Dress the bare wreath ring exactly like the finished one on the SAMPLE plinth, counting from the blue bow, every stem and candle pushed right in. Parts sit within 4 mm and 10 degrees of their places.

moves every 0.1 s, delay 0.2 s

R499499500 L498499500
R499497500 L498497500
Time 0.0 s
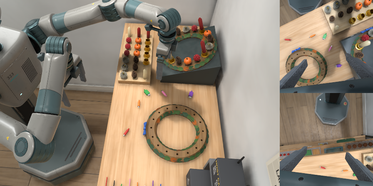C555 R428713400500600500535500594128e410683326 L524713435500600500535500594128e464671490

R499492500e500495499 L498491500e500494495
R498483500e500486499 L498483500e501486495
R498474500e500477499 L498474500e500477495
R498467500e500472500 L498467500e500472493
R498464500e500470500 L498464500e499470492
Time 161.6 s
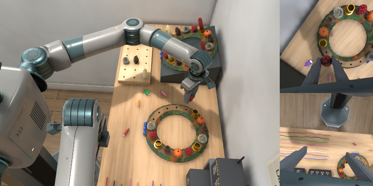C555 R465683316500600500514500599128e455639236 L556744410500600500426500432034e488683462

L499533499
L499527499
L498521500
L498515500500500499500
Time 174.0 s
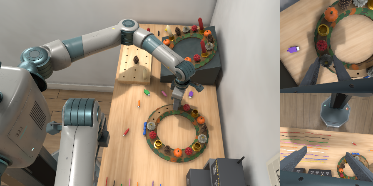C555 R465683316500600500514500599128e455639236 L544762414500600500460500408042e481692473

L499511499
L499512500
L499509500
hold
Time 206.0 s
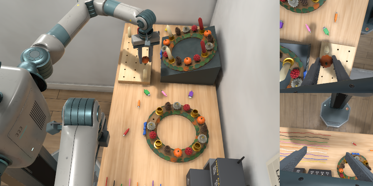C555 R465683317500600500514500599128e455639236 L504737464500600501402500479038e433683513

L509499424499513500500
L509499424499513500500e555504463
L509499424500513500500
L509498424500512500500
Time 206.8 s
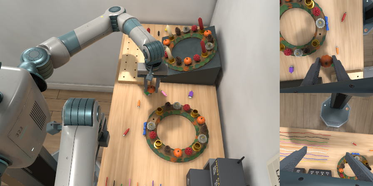C555 R465683317500600500514500599128e455639236 L510737416499600501400499507038e467687490

L504518457
L501516475
hold
hold
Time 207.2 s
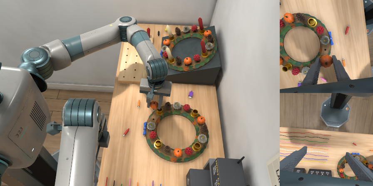C555 R465683316500600500514500599128e455639236 L513742398500600500401500516038e480690476

hold
hold
hold
L500511500
L500523501
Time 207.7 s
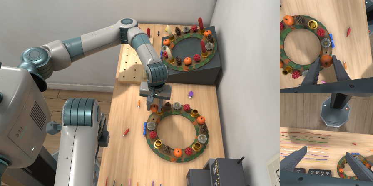C555 R465683317500600500514500599128e455639236 L513744396500600500401500516038e481691474

L500534502
L500536501
L499533500
L499527500
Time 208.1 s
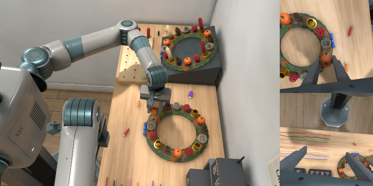C555 R465683316500600500514500599128e455639236 L513751397500600500401500516038e480694474

L499521500
L499516500
L499510499e501503497
Le501500498
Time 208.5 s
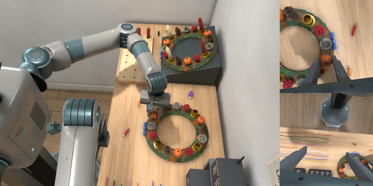C555 R465683316500600500514500599128e455639236 L513760397500600500401500516038e479699474

hold
hold
hold
L498499500
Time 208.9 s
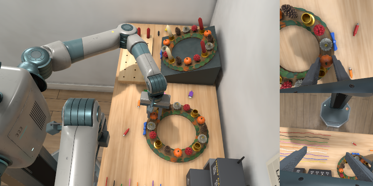C555 R465683316500600500514500599128e455639236 L514762397500600500401500516038e479700474

hold
L499502500
L499507500
L499511500
L499512499
L499510499
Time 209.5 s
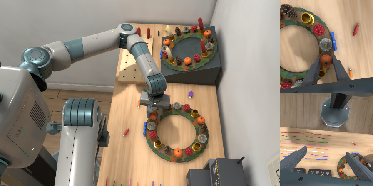C555 R465683316500600500514500599128e455639236 L513762397500600500401500516038e479700474

hold
hold
hold
hold
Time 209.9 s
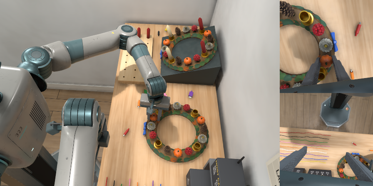C555 R465683316500600500514500599128e455639236 L513765397500600500401500516038e479701474

L499500500500500500514
L499499500500500500511
hold
L498495500
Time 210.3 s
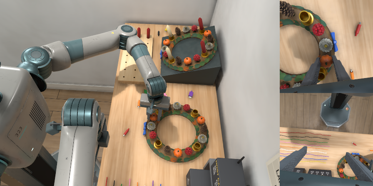C555 R465683316500600500514500599128e455639236 L513766397500600500401500516052e479702474

L498487500
L498477500
L499459500
L498446503
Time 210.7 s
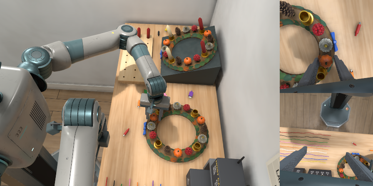C555 R465683316500600500514500599128e455639236 L513765397500600500401500516049e478701474

L494443517
L489450534
L485465551
L483477562
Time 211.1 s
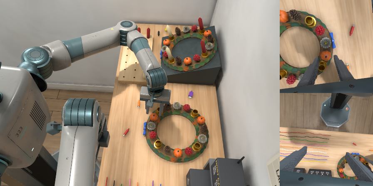C555 R465683316500600500514500599128e455639236 L513751398501600500401501516049e479694475

L483488568
L484494570501499501500
L485498570
L486499570e448490541
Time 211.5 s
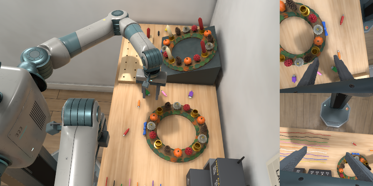C555 R465683317500600500514500599128e455639236 L509742416501600499401501516049e468689489

L487499570
L489498571
L490498571500499500500
L492499571
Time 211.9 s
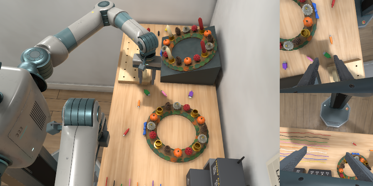C555 R465683317500600500514500599128e455639236 L505742438500600500401500516049e451687503

L493499571
L495498571
L496498572
L498499572
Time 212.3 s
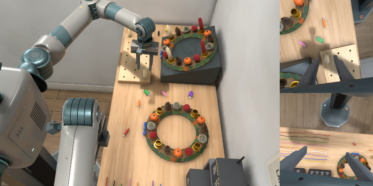C555 R465683317500600500514500599128e455640236 L502741461500600499401500515049e435685512

L499499572
L500499571501499499500
L502499571e484493504
L504498571
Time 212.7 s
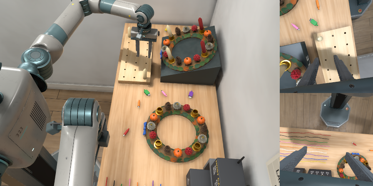C555 R465683317500600500514500599128e455640236 L502741484500600499401500515049e423683516

L505498572
L506499571
L508499571501499500500
L509499570
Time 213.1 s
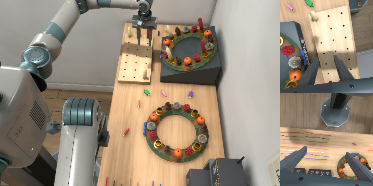C555 R465683317500600500514500599128e455639236 L503741506500600499401500514049e419681517

L511499570
L511501568
L511505557
L508509544
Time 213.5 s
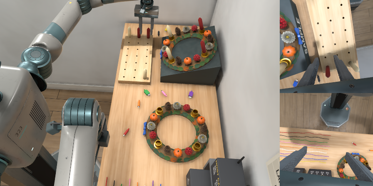C555 R465683317500600500514500599128e455639236 L506741529500600499401500513049e422682516

L505508526
hold
L501501504
hold
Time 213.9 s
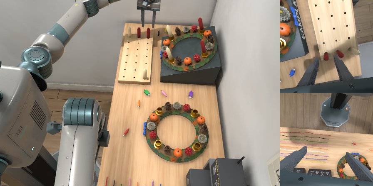C555 R465683317500600500514500599128e455639236 L509744545500600499401500513049e430684514

hold
hold
L499518499501500500494
L499536499
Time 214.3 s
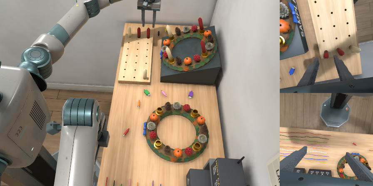C555 R465683317500600500514500599128e455639236 L510744547500600500401500513049e431684513

L499542499500500500494
L499536499
L499523499500500500496
L499513499
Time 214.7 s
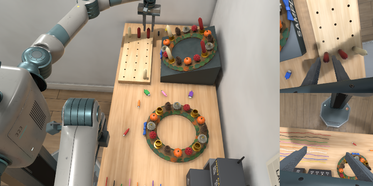C555 R465683317500600500514500599128e455639236 L510753547500600500401500513037e431686513

L499506499
hold
hold
hold
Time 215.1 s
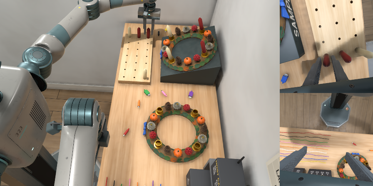C555 R465683317500600500514500599128e455639236 L510759547499600500401499513033e432687513

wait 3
L498498499
hold
hold
L498498499
hold
hold
L499498499500500499467
hold
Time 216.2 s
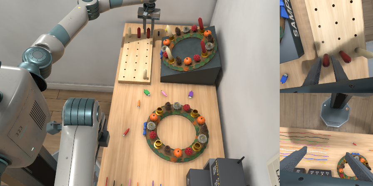C555 R465683317500600500514500599128e455639236 L510760547500600500401499513033e431687513

hold
hold
hold
hold
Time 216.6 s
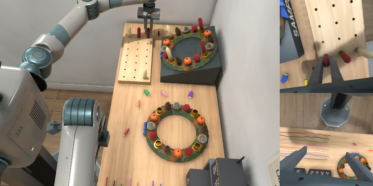C555 R465683317500600500514500599128e455639236 L510760547500600500401500513019e431687513

L499482499
L499464499
L499444499
Re501501501 L498433499e508484498
L498427498500501500500e512482496
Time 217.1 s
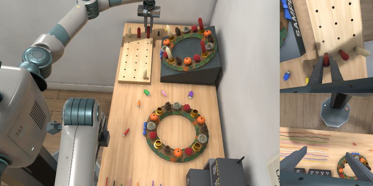C555 R465683317500600500514500599128e455639236 L510754547501600500401500513019e430686513

L499426495500503501500
L502428486500504501500
L505433475500505501500
L509441461500505500500
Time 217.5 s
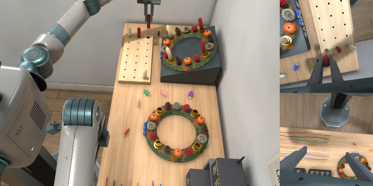C555 R465683317500600500514500599128e455639236 L510732546501600500401501515019e432681513

L512449450500505500500
L515460441500505500500
L516468435500505501500e517489491
L517477431500505501500e516488491
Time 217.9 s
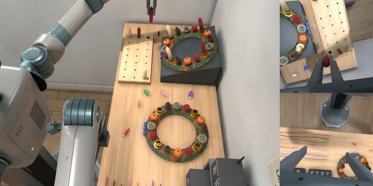C555 R465683317500600500514500599128e455639236 L513714535501600500402501520019e436677511

L518482429499505500500e519489490
L517487428499505500500e521491489
L518490427499505500500e523493487
L518493426499505500500e523490486
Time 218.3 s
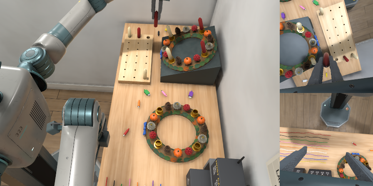C555 R465683317500600500514500599128e455639236 L519706514500600501403500525019e440674509

L519496426499505500500e525487484
L518498426499505500500e527486482
L518498426499505500500e527482480
L518499427499505500500e528483478
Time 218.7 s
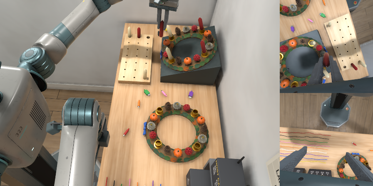C555 R465683317500600500514500599128e455639236 L524704494500600501405500530019e447671505

L518498427499505500500e532484474
L518499427499505500500
L518499427499505500500e536487468
L518499427500505500500e534484466
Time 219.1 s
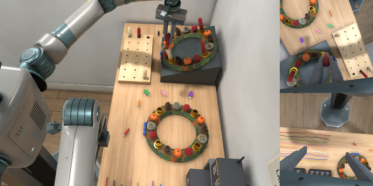C555 R465683317500600500514500599128e455639236 L532704468500600500407500536019e456665499

L518498427500505499500e535484463
L518498427500505499500e536488460
L518498427499505499500e536489457
L518499427499505500500e537492453
